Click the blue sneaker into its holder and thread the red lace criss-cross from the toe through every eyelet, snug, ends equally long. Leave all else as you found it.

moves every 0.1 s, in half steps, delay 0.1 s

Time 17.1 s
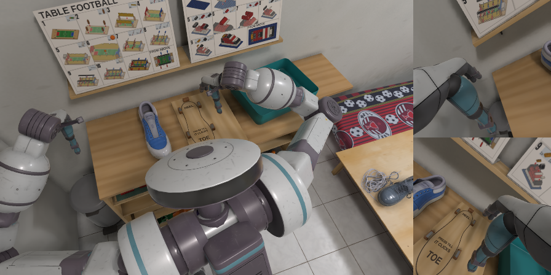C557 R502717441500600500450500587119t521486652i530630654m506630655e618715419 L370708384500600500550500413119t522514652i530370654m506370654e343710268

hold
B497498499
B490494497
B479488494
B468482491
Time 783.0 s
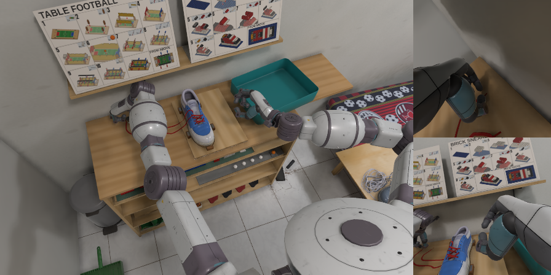C557 R528715429422558525498459591003t524541634i526575636m509555593e684696376 L397761441495600499598505520003t524459633i527425635m508446593e463707337

hold
L499506502
L499510502
L501510503
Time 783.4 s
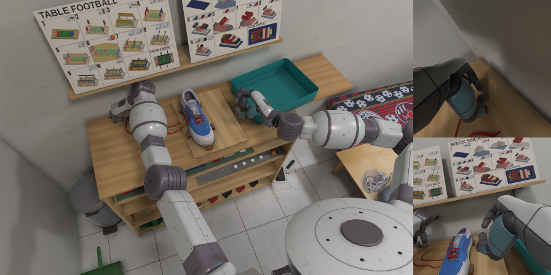C557 R528714429422558525498459591003t524541634i526575636m509555593e684696376 L397761442495600499598505520003t524459633i527425635m508446593e464707338

L501508503
L501510503
L501510503
hold
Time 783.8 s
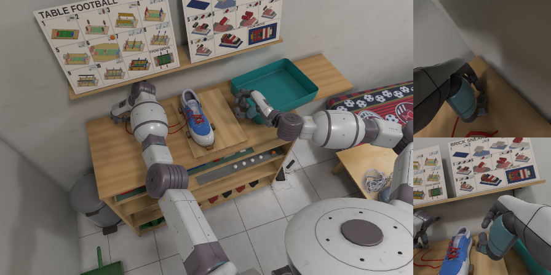C557 R528714429422558525498459591003t524541634i526575636m509555593e684696376 L397763442495600499598505520003t524459633i527425635m508446593e465706339

hold
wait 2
Lt500499500i500502500
Lt500495500i500505500
hold
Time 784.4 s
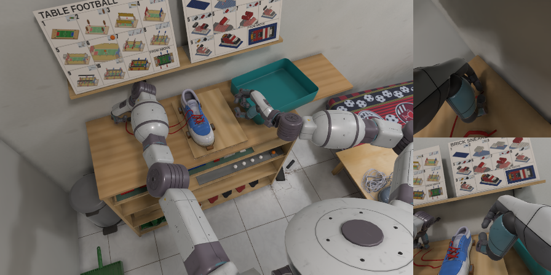C557 R528714429422558525498459591003t524541634i526575636m509555593e684696376 L397763442495600499598505520002t524458633i527426635m508446593e466706339

Li500505500
Lt500497500i500505500
L500502500t500497500
Lt500497500i500504500
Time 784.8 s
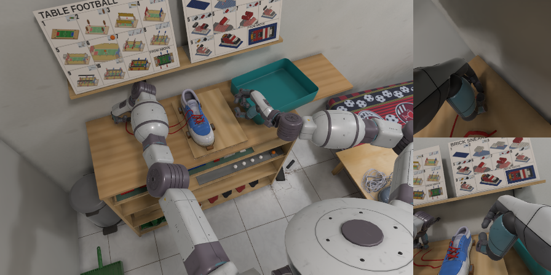C557 R528714429422558525498459591003t524541634i526575636m509555593e684696376 L397764442495600499598505520000t524454633i527431635m508446593e466706339

Lt500496500
Lt501500500i500501500
Lt501498499i501503499m500500498
Lt501496498i501504498m500501496
hold
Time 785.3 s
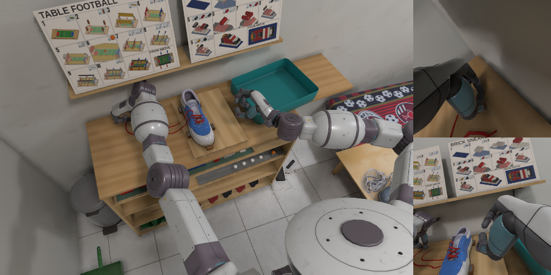C557 R528714429422558525498459591003t524541634i526575636m509555593e684696376 L397763442495600499598505520000t524451633i528434635m508446593e466706339

Lm500500496
Lm500500496
Lm500500496
Lt500496498i500505498m500500496
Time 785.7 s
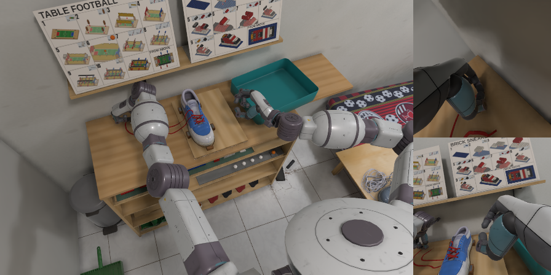C557 R528714429422558525498459591003t524541634i526575636m509555593e684696376 L397764442495600499598505520000t524451633i528435635m508446587e466706339

L500496500t501492496i501507496m500500496
L500488500t501491495i502509495m500500496
L500482500m500500497
L500480500m500499497
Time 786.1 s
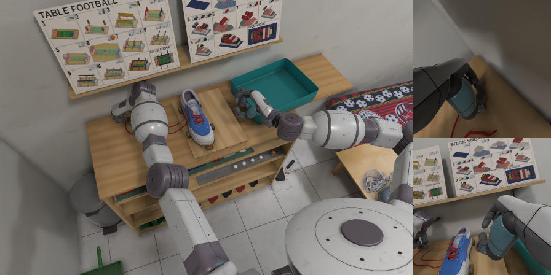C557 R528715429422558525498459591003t524541634i526575636m509555593e684696376 L397763442495600499598505520000t524451633i528435635m508446582e465706339

L500480500
L500478500m500498498
L500478500
L500480500
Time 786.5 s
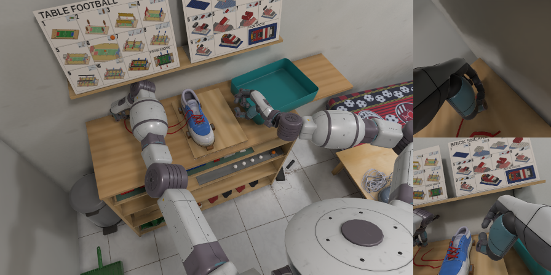C557 R528714429422558525498459591003t524541634i526575636m509555593e684696376 L397758442495600499598505520000t525451633i529435635m508445579e464705338

L500488500
L500494500
hold
hold
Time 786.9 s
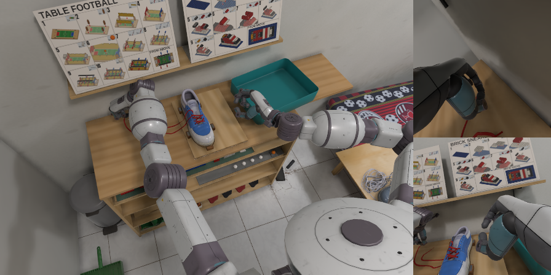C557 R528715429422558525498459591003t524541634i526575636m509555593e684696376 L397756442495600499598505520000t525451633i529435635m508444579e464705338

R503498499497496501500t500498500i500502500 L497488490506504500500
R504496499496494501500 L495478477513510498500e432570435
R505494498496492499500 L493468466518512498500e422574421
R506490496498492499500 L494464464518512498500
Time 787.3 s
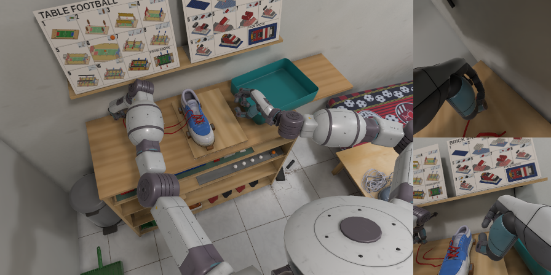C557 R528715430422558521496461592006t524540634i526577636m509555593e685696376 L396754440495600504599504516000t525451633i529435635m508444579e457712332

R508492496498492499500 L495466466518512498500
R509496503496492501500 L495476466516514497500
R509498505492488499500 L488470455525520496500
R509494503492484499500 L484454437534526495500
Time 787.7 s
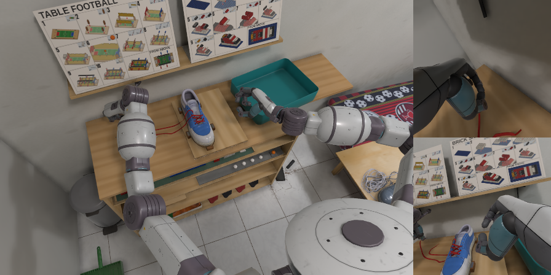C557 R530713429421559515490463593006t524539634i526577636m509555593e687693375 L395747433497598518600502507000t525451633i529435635m508444579e445723317

R511488500492480499500 L480440420540530495500
R515488499490478499500 L480430412544534495500
R516488504488476498500 L486428414549536494500e444550348
R516490504488476498500 L495426420549536494500e455540354
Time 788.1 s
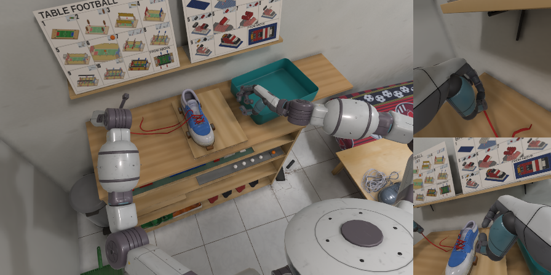C557 R532712428420560499476470592006t524539634i526577636m509555593e691687373 L392734418506589546599501485000t525451633i529435635m508444579e432737291

R514490503488478498500 L505428434543534492500
R512492502490482499500 L513434452533530486500
R508492503492484499500e495438502 L517442464523526483500e493506466
R507496505494486498500e493446502 L519448471519524483500e490500462
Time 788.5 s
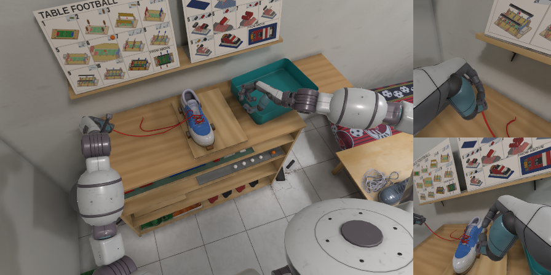C557 R535710428422560483463477590006t524539634i526577636m509555593e693674372 L394718406523573565593502464000t525451633i529435635m508444579e425743267

R507496505494488498500e493460502 L521454478518520485500e492498476
R506494502494490498500e496476501 L520456480515518488500e493500478
R504494501494490498500 L523460483513518488500t501490495
R504494501494490500500 L522458485515518488500
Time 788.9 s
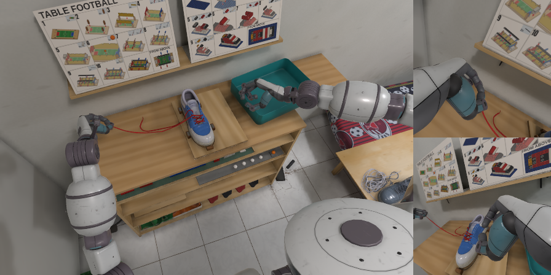C557 R536708429424560474455481587006t524539634i526577636m509555593e692665372 L399708402539562568587499451000t525451633i529435635m508444579e424743261

R506494502494488500500e501538503 L529450483518522485500
R506490502492482499500 L543430475524530481500
R506486502490478499500 L553412470528536476500
R506486500487476500500 L559406472530538475500
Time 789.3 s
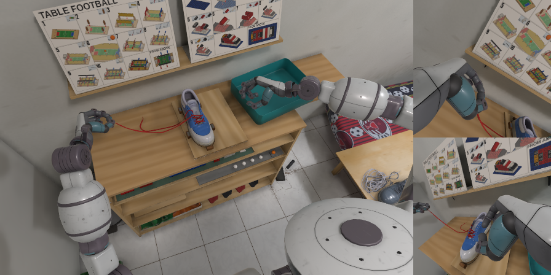C557 R537706428428559463446486583006t524539634i526577636m509555593e691673373 L408695397557547567577498436000t525450633i529435635m508444579e424744260

R506486502486480503500 L564408482528536476500
R506486502486488510500 L570412493523532478500
R506486500485494512500 L576414502515528482500
R508486501483496513500 L583414511510524484500
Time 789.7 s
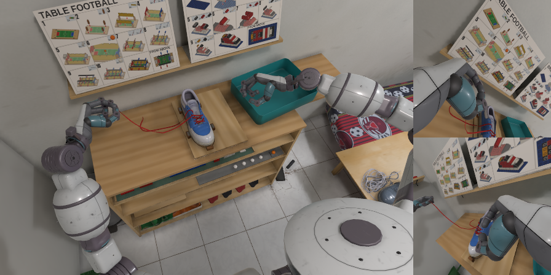C557 R539703428431552449437491577006t524539634i526577636m509555593e689680375 L422675393578525557559500420000t525450633i529435635m508444579e427745266

R504484499483496513500 L586414516507522487500
R502486501483496513500e493542502 L587418523507522487500
R500486500485496514500e494550500 L587420525507520487500
R500486500484496515500e494550498 L587422525507520487500
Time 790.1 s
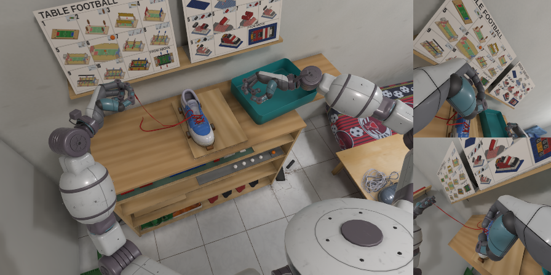C557 R539699428429539442435494576006t524539634i526577636m509555593e689686375 L440657396588515545546499411000t525450633i529435635m508444579e428741279

R500482500482496515500e492546499 L589424524507520487500
R500482500483496513500e487546502 L591432524507520487500
R498484499485496514500e487548500 L594448529505520491500
R498484499484496515500e485548499 L595462532506518496500
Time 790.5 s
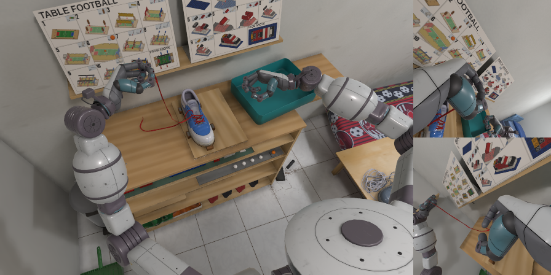C557 R539695427427525436433497574006t524539634i526577636m509555593e687696375 L460642401595506532532500405000t525450633i529435635m508444579e433735294

R496484499482496515500e483548500 L599478533507516498500
R496482499483496513500e481550500 L600490536507516498500
R492480499483496513500e477552500 L601500538506516500500
R483478500485496514500e469550504 L601500538506516500500i501509495
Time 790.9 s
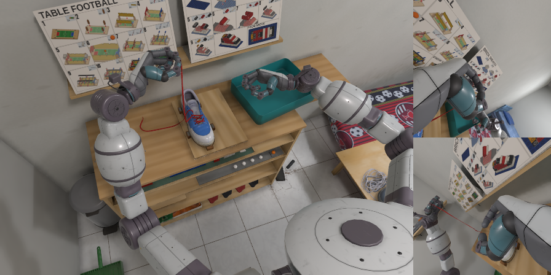C557 R539691427427510432431499573006t524539634i526577636m509555593e684706375 L481637408598503520520504402000t525450633i529435635m508444579e441734306

R470478502482498521500e456568503 L602504536506514500500
R457478502479504535500e441604494 L602506536506514502500
R446478502474508544500e417634483 L592508535506516502500
R437476503472508547500e392648474 L575512529506516500500
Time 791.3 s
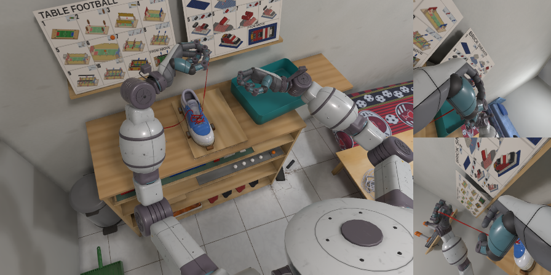C557 R531685427428487432432496573006t524539634i526577636m509555593e675721375 L502638415599504509509508401000t526450634i530436635m508444579e452734316

R431474503474510548500e373644469 L549524522504514499500
R427476497474510548500 L523534513506514500500
R429474490473506546500e357618453 L497544503506512500500
R435478479470502542500e351610440 L479552494506512500500
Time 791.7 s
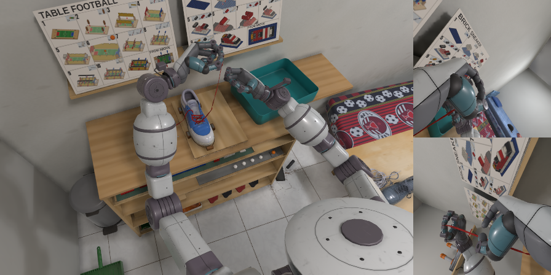C557 R518678428434452442439488579006t524539634i526577636m509555593e651748369 L511644418600504498498513401000t526450634i530436635m508444579e460735322

R440482472468498542500 L465558492506512500500
R443484465471494540500 L461558490506512502500
R455486471476496532500 L469546493504510501500
R478492484488498517500 L484522496
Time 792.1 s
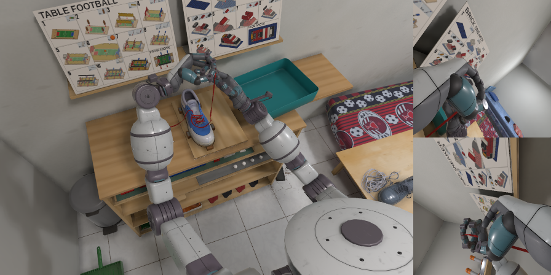C557 R507673423453425453441488580006t524539634i526577636m509555593e622768356 L504656417599505491490517402000t526451634i530436635m508444579e461741319

hold
hold
R500500500
hold
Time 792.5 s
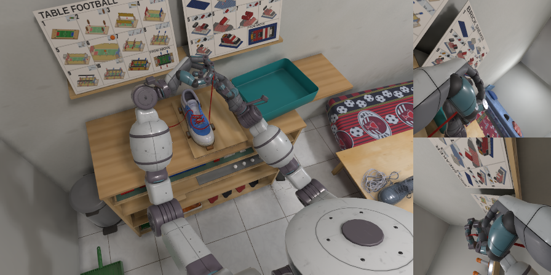C557 R506673422456422456441488580006t524539634i526577636m509555593e614772352 L504657416599505489488517402000t526450634i530436635m508444579e461742318

hold
R496498499 L498500499
R496498499 L498500499
R496500499
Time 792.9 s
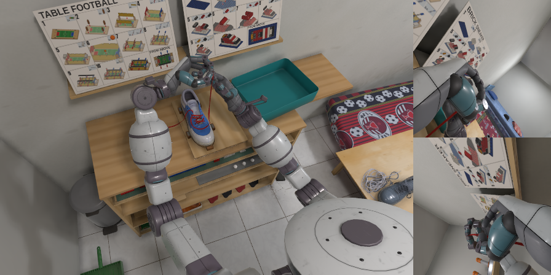C557 R505672422456422456441488580006t524539634i526577636m509555593e614772352 L503657416599505489488517402000t526450634i530436635m508444579e461742318

hold
hold
hold
hold
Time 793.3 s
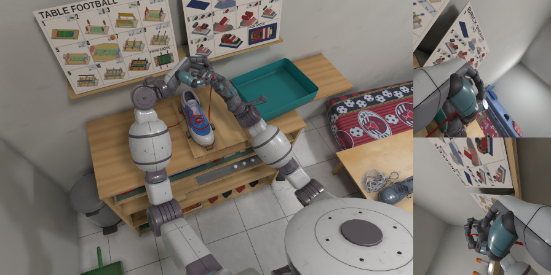C557 R505673421456422456441488580006t524539634i526577636m509555593e613772352 L503657416599505489489517402000t526450634i530436635m508444579e461742318

hold
hold
hold
hold
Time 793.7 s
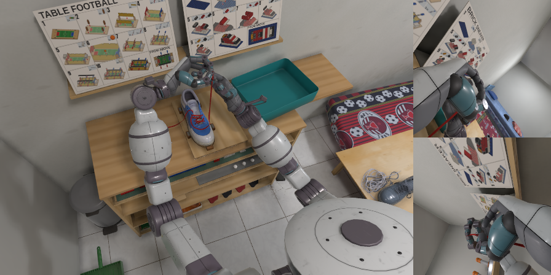C557 R505673421456422456441488580006t524539634i526577636m509555593e613772352 L503657416599505489489517402000t526450634i530436635m508444579e461742318

hold
R491490495
R483482489e474502495
R478476486
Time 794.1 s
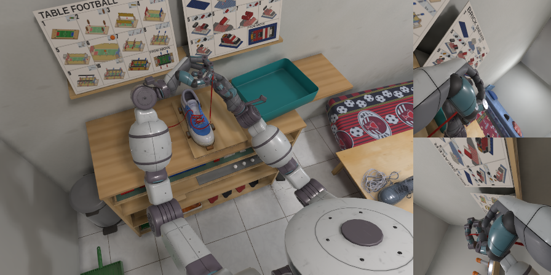C557 R504671421456422456441488580006t524539634i526577636m509555593e613772352 L503657416599505489488517402000t526450634i530436635m508444579e461742318

R478478486
R487482489
R496492492
hold
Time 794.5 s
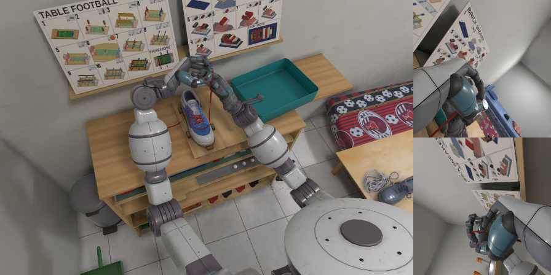C557 R500667418456422455441488580006t524539634i526577636m509555593e608771352 L503657416599505489488517402000t526450634i530436635m508444579e461742318

hold
hold
Rt500505500i500496500
Rt500506500i500495500
